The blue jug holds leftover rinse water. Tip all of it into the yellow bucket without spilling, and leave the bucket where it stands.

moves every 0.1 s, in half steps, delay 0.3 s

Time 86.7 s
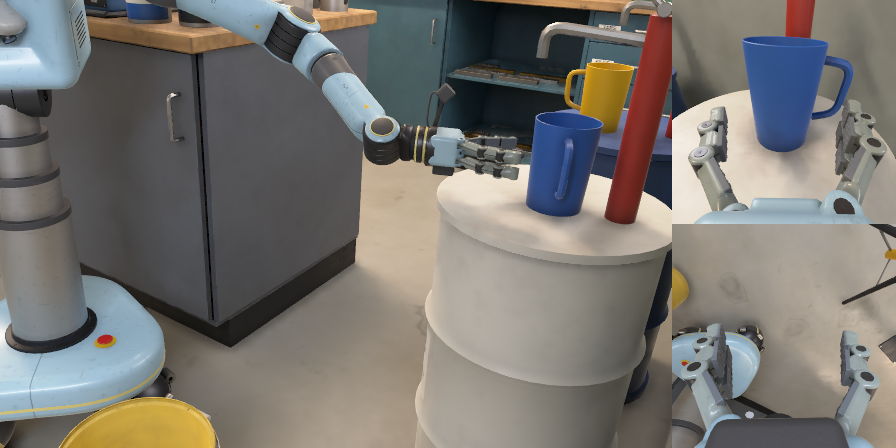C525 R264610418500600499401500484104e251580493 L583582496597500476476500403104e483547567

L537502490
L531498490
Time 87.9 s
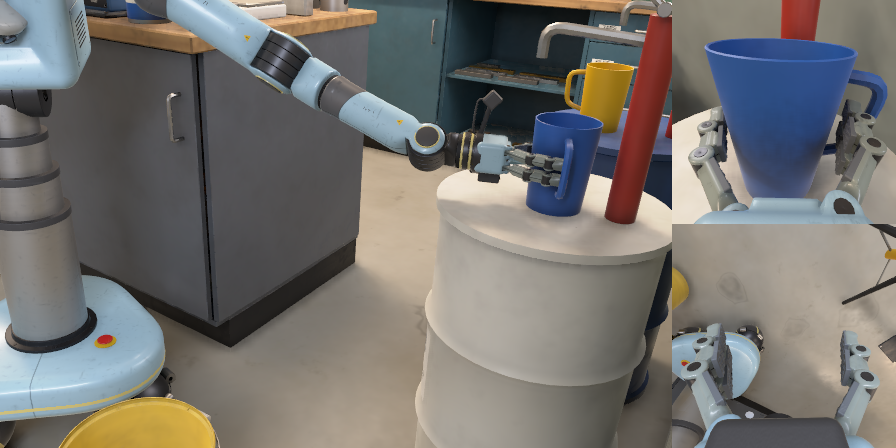C525 R264610418500600499401500484104e251580493 L600583491596499473473500404104e480556544

L498498501500500500460
L498498501499500498460
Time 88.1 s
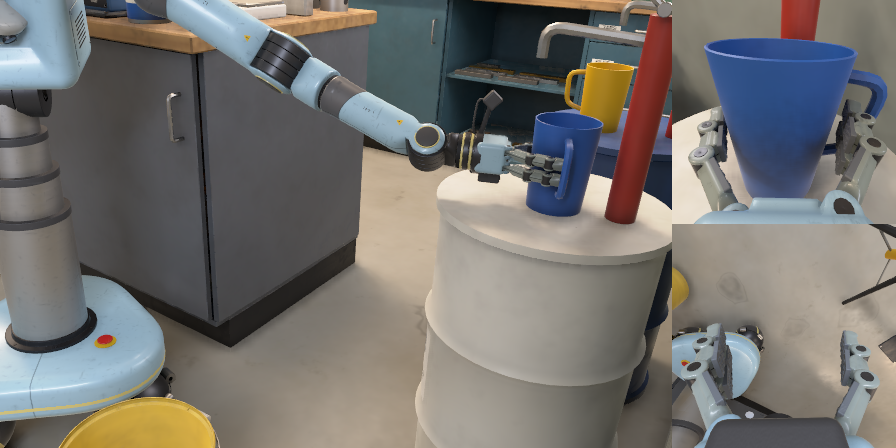C525 R264610418500600499401500484104e251580493 L600583491596500473473500404104e480556543

L500498500500500500490
L500498500500500500490
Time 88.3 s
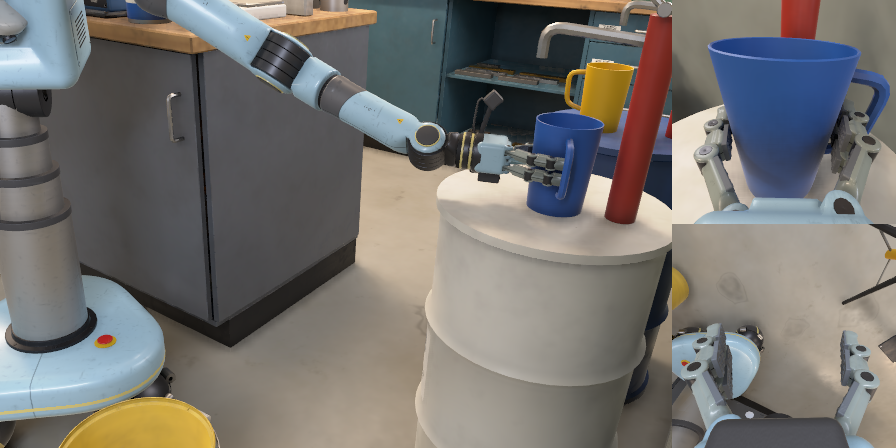C525 R264610418500600499401500484104e251580493 L600583491596500473473500404092e480556544

L500498500500500500490
hold
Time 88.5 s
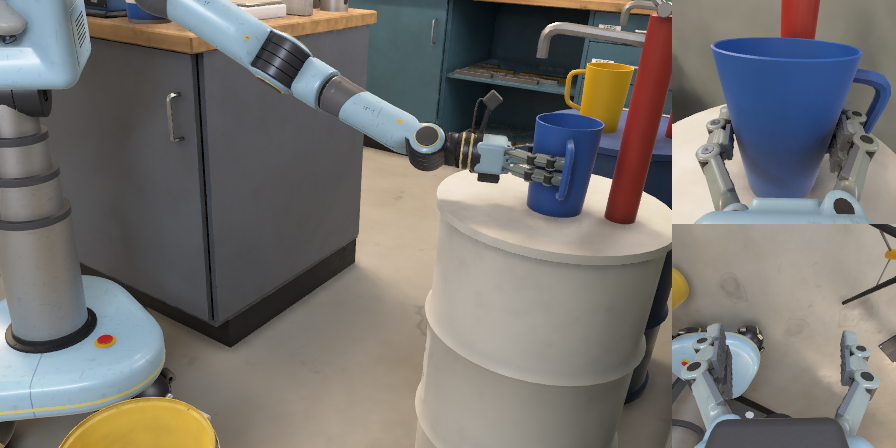C525 R264610418500600499401500484104e251580493 L600583491596500473473500404092e480556544

L501494502
L501486502
